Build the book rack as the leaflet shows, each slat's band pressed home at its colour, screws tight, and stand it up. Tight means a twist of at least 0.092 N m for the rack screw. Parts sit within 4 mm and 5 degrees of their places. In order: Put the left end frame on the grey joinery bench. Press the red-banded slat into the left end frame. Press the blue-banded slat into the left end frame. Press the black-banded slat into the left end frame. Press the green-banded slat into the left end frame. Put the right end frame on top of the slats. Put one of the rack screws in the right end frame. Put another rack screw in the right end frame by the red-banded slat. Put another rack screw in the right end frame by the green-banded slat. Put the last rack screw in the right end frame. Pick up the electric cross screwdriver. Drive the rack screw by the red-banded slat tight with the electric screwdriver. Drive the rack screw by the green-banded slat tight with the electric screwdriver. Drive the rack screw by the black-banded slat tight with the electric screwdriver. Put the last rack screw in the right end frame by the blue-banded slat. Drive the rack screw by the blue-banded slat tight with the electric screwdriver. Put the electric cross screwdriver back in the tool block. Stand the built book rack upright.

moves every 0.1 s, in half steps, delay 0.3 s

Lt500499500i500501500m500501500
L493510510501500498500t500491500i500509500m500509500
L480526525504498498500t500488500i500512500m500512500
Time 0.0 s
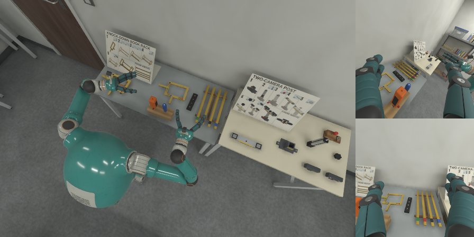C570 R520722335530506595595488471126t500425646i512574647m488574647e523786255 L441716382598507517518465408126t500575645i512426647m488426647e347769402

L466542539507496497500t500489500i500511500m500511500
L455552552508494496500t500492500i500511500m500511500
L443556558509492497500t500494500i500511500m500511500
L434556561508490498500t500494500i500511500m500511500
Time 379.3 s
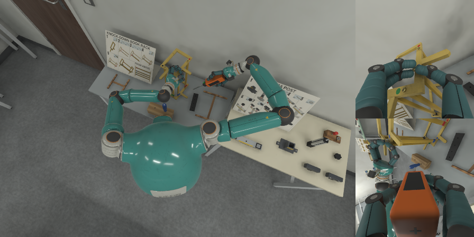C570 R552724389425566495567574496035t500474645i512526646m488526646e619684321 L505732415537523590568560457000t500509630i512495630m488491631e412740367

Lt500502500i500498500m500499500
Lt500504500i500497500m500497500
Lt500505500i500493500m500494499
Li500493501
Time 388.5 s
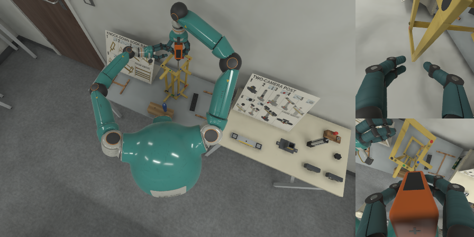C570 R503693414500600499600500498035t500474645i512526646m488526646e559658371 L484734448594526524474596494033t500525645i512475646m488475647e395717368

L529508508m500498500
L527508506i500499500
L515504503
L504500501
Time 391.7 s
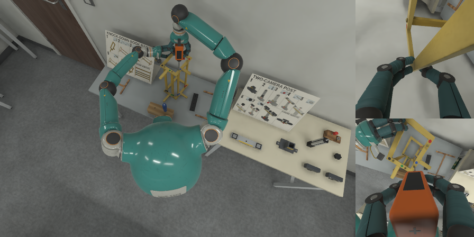C570 R504695414500600499600500498035t500474645i512526646m488526646e560659371 L495737451593526524474596494003t500511645i512492646m488490646e405719371

R500500500
R500504500
R500506500
R500506500
R500506500
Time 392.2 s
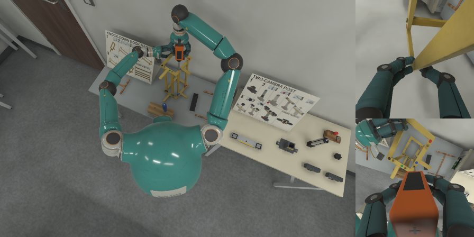C570 R504695414500600499600500498035t500474645i512526646m488526646e561659371 L495737451593526524474596494003t500511645i512492646m488490646e405719371

R500506500
R500498500 L500500500500500500500
hold
hold
hold
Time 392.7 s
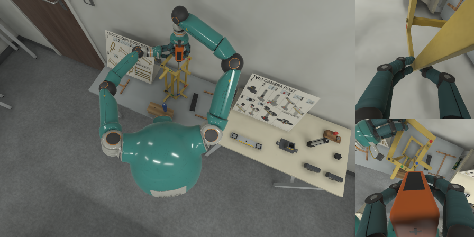C570 R504696414500600499600500498035t500474645i512526646m488526646e561660371 L495737451593526524474596494003t500511645i512492646m488490646e405719371

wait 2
R500500500
R501504498
R501510498
R500512500
hold
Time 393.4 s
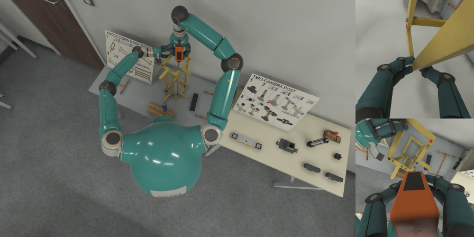C570 R504696414500600499600500498035t500474645i512526646m488526646e561660371 L495737451593526524474596495003t500511645i512492646m488490646e405719371

R501514503
hold
hold
hold
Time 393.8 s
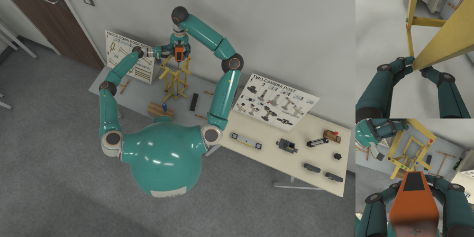C570 R504696414499600500600501498035t500474645i512526645m488526646e561660371 L495737451593526524474596495003t500511645i512492646m488490646e405719371

Lt500470481m500525486
R502512501
R502512501
R502512501
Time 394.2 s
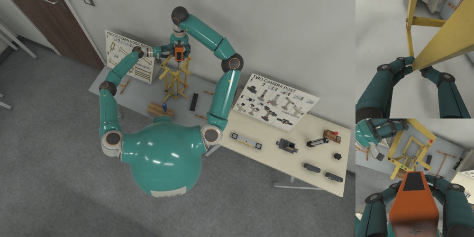C570 R504697414500600500600500498035t500474645i512526645m488526646e561660371 L495737451593526524474597495003t500511645i512492646m488490646e405719371

R502512501
R502512501
R502512501
R502512501
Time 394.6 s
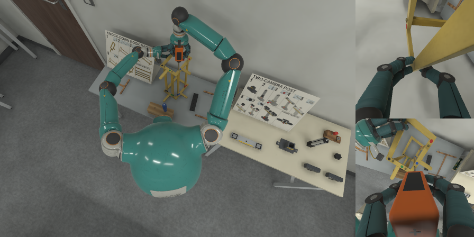C570 R504697414500600500600500498035t500474645i512526645m488526646e562660371 L495737451593526524474596495003t500511645i512492646m488490645e405719371

R502512501
R502514501
hold
hold
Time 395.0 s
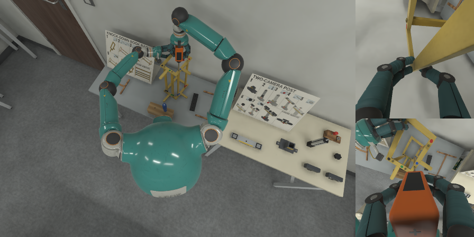C570 R504697414500600500600500498035t500474645i512526645m488526646e562660371 L495737451593526524474596495003t500511645i512492646m488490645e405719371

hold
R502514501
hold
hold
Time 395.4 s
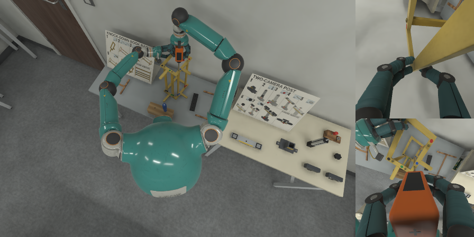C570 R504698414499600500600500498035t500474645i512526645m488526646e562660371 L495737451593526524474596495003t500511645i512492646m488490645e405719371

R502514501
hold
hold
R501514503
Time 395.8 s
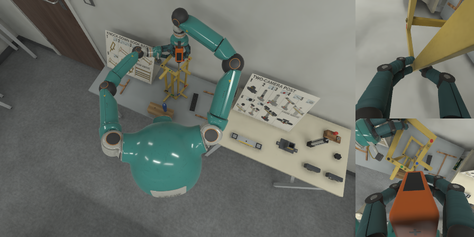C570 R504698414500600500600500498035t500474645i512526645m488526646e562661371 L495737451593526524474596495003t500511645i512492646m488490645e405719371

hold
R502514501
R502514501
hold
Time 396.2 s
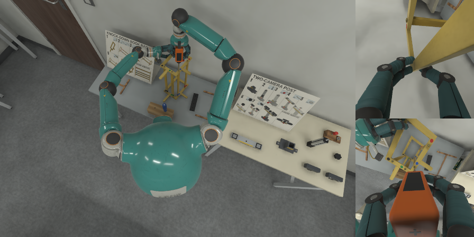C570 R504699414499600500600501498035t500474645i512526645m488526646e562661371 L495737451593526524474596495003t500511645i512492646m488490645e405719371

R502514501
hold
R502514501
hold
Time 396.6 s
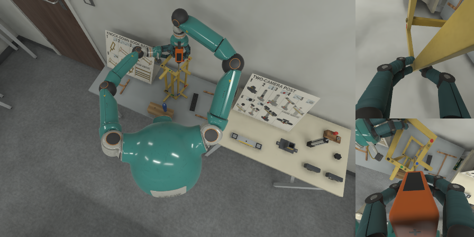C570 R504699414500600500600500498035t500474645i512526645m488526646e562661371 L495737451593526524474596495003t500511645i512492646m488490645e405719371

R501514503
hold
hold
R503514502
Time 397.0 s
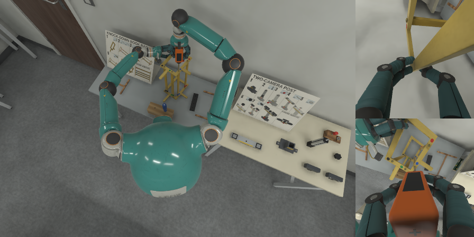C570 R504699413500600500600500498035t500474645i512526645m488526646e562661372 L495737451593526524474596495003t500511645i512492646m488490645e405719371

R505516503
hold
hold
R505514503
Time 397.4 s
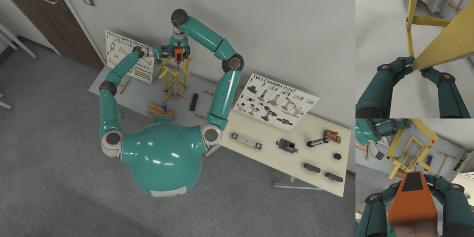C570 R504699413499600500600501501035t500473645i512525645m488526646e562661372 L496737451594526524474596495003t500511645i512492646m488490645e406719371

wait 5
R505512503499504497500
R505510503499502497500
R505510503498496499500
R505510503498492499500
R505510503499490497500
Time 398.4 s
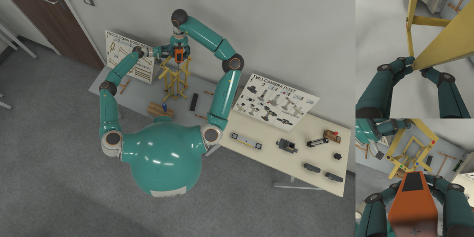C570 R504699413499600500600501502035t500473645i512525645m488526646e562661372 L496737451594526524474596495003t500511645i512492646m488490645e406719371

R502510504499488497500
R502510504499488497500
R503508502498492499500
R503508502498496499500
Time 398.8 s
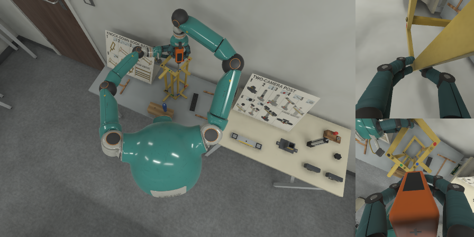C570 R504699413499600500599501511035t500473645i512525645m488526646e563662372 L496737451594526524474596495003t500511645i512492646m488490645e406719371

hold
R502508501
hold
hold
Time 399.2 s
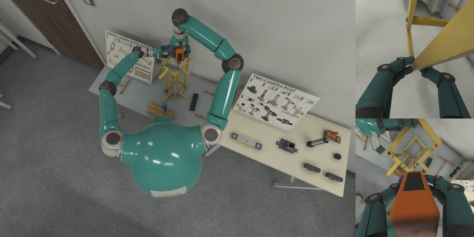C570 R504699414499600499599501517035t500473645i512526645m488526646e563662372 L495737451593526524474596495003t500511645i512492646m488490645e405719371

hold
R502506501
R502502501
R502498501
R502494501
R502486501
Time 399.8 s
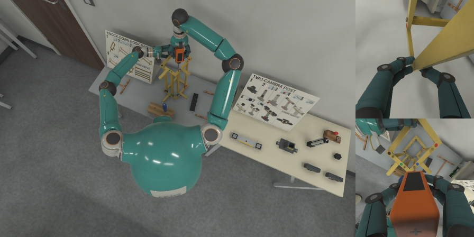C570 R504699414499600499599501517035t500473645i512526645m488526646e562662372 L495737451593526524474596495003t500511645i512492646m488490645e405719371

R500478500
R498474499
R498476499 Lt500471482m500525486
R500484500
